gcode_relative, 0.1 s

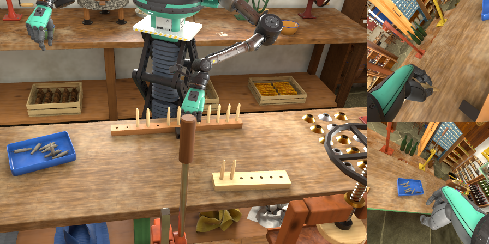R 491 -276 329, 0 0 -100, 99 14 0, 19, tips 15 23 125, 15 70 125, 6 44 74, -10 41 66, -21 39 59. L 473 293 127, -3 1 -100, -100 -7 3, 4, tips 15 -39 124, 22 -58 123, 4 -58 121, -10 -41 66, -21 -39 60. Base. Camera 1486 614 913, -77 -25 -59, -35 93 6

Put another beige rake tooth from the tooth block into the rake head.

T1 G91 G1 X0.0 Y0.0 Z0.0 A0.0 B0.0 C0.0 S18.0
T2 G91 G1 X-4.9 Y-22.5 Z0.4 A0.2 B-0.3 C-2.5 S0.0
